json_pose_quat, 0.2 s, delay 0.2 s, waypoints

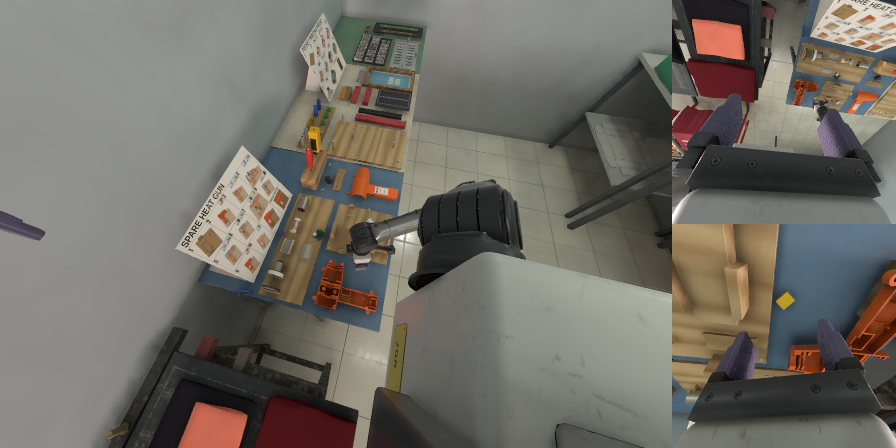R 166 -344 927, -1 0 -100, -34 94 1, 76. L 505 -21 1521, 0 0 -100, 0 -100 0, 94. Base. Head -75 63. Camera 176 -61 1718, 12 -44 -89, -97 -26 0
{"right": {"position": [0.166, -0.344, 0.927], "rotation": [0.003, 0.174, -0.985, -0.002], "gripper": 0.076}, "left": {"position": [0.505, -0.021, 1.521], "rotation": [0.000, -1.000, 0.000, 0.000], "gripper": 0.094}, "base": [0.000, 0.000, 0.000], "head": [-1.309, 1.096]}

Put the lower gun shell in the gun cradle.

{"right": {"position": [0.175, -0.246, 0.925], "rotation": [0.003, 0.057, -0.998, -0.001]}, "head": [-1.306, 1.095]}
